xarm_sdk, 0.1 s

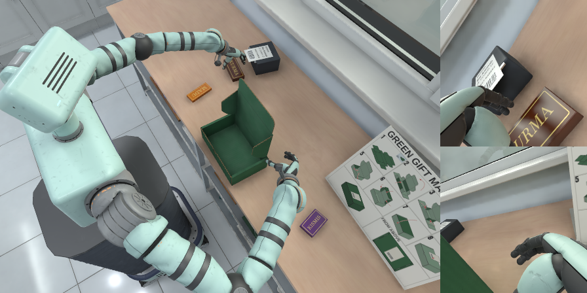R 531 -236 144, -2 87 -49, 96 -12 -26, 67, tips 13 0 104, 18 79 105, 3 79 105. L 704 283 40, 4 10 -99, -97 25 -1, 81, tips 13 9 103, 18 -88 105, 3 -86 106. Base. Camera 165 -501 1021, 23 41 -88, 84 -54 -4
right.set_servo_cartesian([531.0, -236.0, 143.6, -152.2, -56.6, 58.8])
right.set_gripper_position(703)
right.move_thumb(12.6, -0.5, 104.4)
right.move_index(18.2, 79.0, 105.0)
right.move_middle(3.1, 78.5, 105.1)
left.set_servo_cartesian([704.1, 282.6, 39.7, -179.4, 6.2, -104.5])
left.set_gripper_position(850)
left.move_thumb(13.1, 9.4, 103.5)
left.move_index(17.5, -88.3, 104.5)
left.move_middle(3.2, -85.7, 106.0)
base.move(0.0, 0.0, 0.0)

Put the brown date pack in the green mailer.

right.set_servo_cartesian([532.3, -235.9, 142.7, -151.9, -56.6, 58.6])
right.set_gripper_position(706)
right.move_thumb(12.2, -0.5, 104.3)
right.move_index(18.1, 79.2, 105.0)
right.move_middle(3.2, 78.3, 104.9)
left.set_servo_cartesian([706.3, 282.4, 14.4, -179.9, 6.3, -104.6])
left.set_gripper_position(849)
left.move_thumb(13.2, 8.9, 103.5)
left.move_index(18.4, -87.7, 104.7)
left.move_middle(3.2, -89.7, 105.0)
base.move(0.2, 0.2, 0.0)
